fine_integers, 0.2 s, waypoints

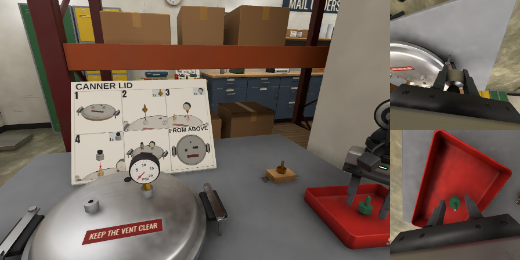R 355 -477 29, 0 0 -100, 88 47 0, 45. L 360 265 120, 44 -24 -87, 48 88 0, 33. Base. Head -15 21. Camera 130 -25 333, 90 -25 -35, -27 -96 0
35453,-47671,2905,-16193,-26878,-17,4537,36038,26526,12029,6485,25487,-1762,3338,0,0,0,-2692,3586

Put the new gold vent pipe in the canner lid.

35514,-47637,4505,-16196,-26876,-18,4937,36012,26502,12080,6485,25486,-1761,1,-13,-1,1,-2686,3585
